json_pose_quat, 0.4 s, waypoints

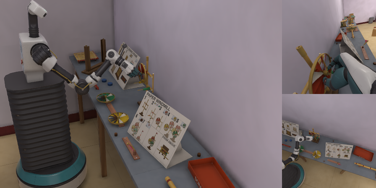R 622 -404 1048, 77 -5 -64, -6 -100 0, 15, tips 15 26 124, 15 68 125, 6 43 74, -10 40 65, -22 39 59. Base. Camera -164 -2173 1917, 36 81 -47, 91 -41 1
{"arm": {"position": [0.622, -0.404, 1.048], "rotation": [0.013, 0.905, -0.024, 0.426], "gripper": 0.015, "thumb": [0.015, 0.026, 0.124], "index": [0.015, 0.068, 0.125], "middle": [0.006, 0.043, 0.074], "ring": [-0.010, 0.040, 0.065], "little": [-0.022, 0.039, 0.059]}, "base": [0.000, 0.000, 0.000]}

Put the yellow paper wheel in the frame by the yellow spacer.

{"arm": {"position": [0.613, -0.404, 1.048], "gripper": 0.016, "thumb": [0.015, 0.025, 0.124], "index": [0.015, 0.068, 0.126], "middle": [0.006, 0.043, 0.075], "ring": [-0.010, 0.041, 0.066], "little": [-0.021, 0.039, 0.060]}}
